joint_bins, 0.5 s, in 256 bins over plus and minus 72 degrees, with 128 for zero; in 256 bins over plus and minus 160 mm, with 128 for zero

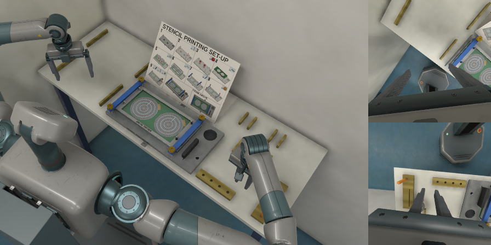R joints 104 89 -95 128 -85 96 53, 392 -478 136, 1 1 -100, 24 97 1, 31. L joints 107 62 -91 122 -76 98 -83, 482 323 209, 0 0 -100, 57 -82 0, 128. Torso joints 683. Base. Camera -204 -545 1339, 50 26 -83, 46 -89 0

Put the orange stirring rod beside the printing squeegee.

134 142 126 115 124 134 103 62 128 128 128 128 128 128 128 255 128 128 128 128
